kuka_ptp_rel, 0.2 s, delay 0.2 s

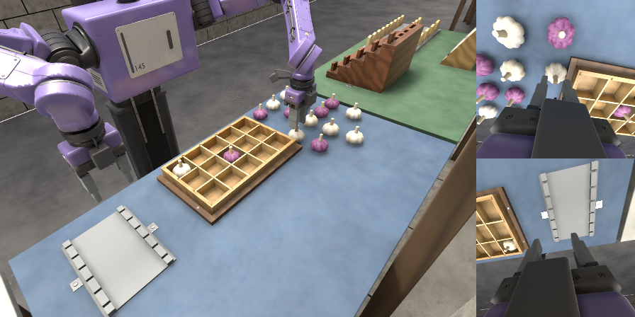R joints 156 58 21 113 -39 -87 56, 452 -340 173, 0 0 -100, 1 -100 0, 60. L joints 113 43 53 97 -52 -81 70, 526 220 72, 0 0 -100, 2 -100 0, 32. Torso joints 709. Base. Camera 933 -426 582, -55 51 -66, 71 70 -5

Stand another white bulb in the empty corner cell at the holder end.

R: PTP_REL {A1 -0.14, A2 -0.13, A3 0.09, A4 -0.09, A5 0.06, A6 0.04, A7 -0.02}
L: PTP_REL {A1 -0.23, A2 -0.18, A3 -0.04, A4 -0.32, A5 -0.04, A6 0.21, A7 -0.21}
